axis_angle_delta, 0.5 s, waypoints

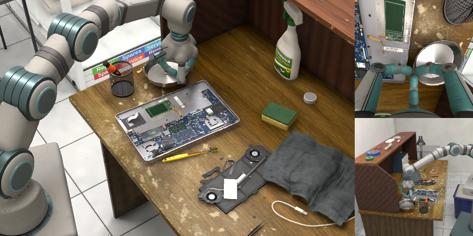R 578 464 58, -2 8 -100, 15 99 8, 10, tips 0 -15 161, 13 8 161, -13 7 161. Camera 194 -957 1361, 18 68 -71, 96 -28 -3

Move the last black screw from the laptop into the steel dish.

position: 1.4 -3.8 -1.0; rotation: 0.13 -0.08 0.99 18.0; gripper: 1.0; thumb: 0.0 0.0 0.0; index: 0.0 0.0 0.1; middle: 0.1 0.0 0.0
